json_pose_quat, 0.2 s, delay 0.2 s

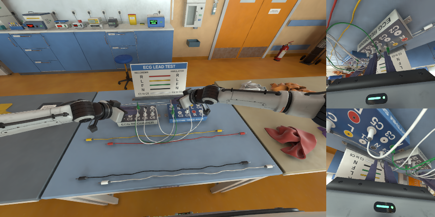R 634 -108 101, 63 43 -65, -57 82 -2, 24. L 571 126 99, 60 -45 -66, 62 79 2, 24. Base. Head -4 46. Camera 150 -6 537, 70 -5 -72, -7 -100 0
{"right": {"position": [0.634, -0.108, 0.101], "rotation": [0.401, -0.278, 0.865, 0.118], "gripper": 0.024}, "left": {"position": [0.571, 0.126, 0.099], "rotation": [0.393, 0.300, 0.860, -0.127], "gripper": 0.024}, "base": [0.000, 0.000, 0.000], "head": [-0.074, 0.799]}

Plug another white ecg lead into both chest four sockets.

{"right": {"position": [0.605, -0.133, 0.165], "rotation": [0.322, -0.349, 0.877, 0.070]}, "left": {"position": [0.546, 0.138, 0.164], "rotation": [0.316, 0.365, 0.872, -0.079]}}
